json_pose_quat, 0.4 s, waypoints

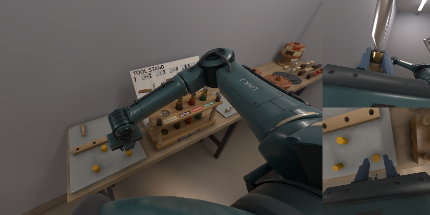R 439 -37 39, 27 1 -96, 5 -100 0, 35. L 335 342 506, 46 -83 32, -87 -48 1, 26. Base. Head -25 42. Camera 105 -35 523, 67 -31 -67, -42 -91 0
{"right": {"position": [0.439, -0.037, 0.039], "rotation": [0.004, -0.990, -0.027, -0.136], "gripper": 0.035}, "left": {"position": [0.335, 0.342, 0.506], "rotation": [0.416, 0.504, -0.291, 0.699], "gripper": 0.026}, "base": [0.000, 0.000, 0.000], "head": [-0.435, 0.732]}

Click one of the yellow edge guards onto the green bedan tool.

{"right": {"position": [0.438, -0.036, -0.013], "rotation": [0.004, -0.990, -0.026, -0.137]}, "left": {"position": [0.335, 0.342, 0.507], "rotation": [0.416, 0.503, -0.291, 0.699], "gripper": 0.000}}
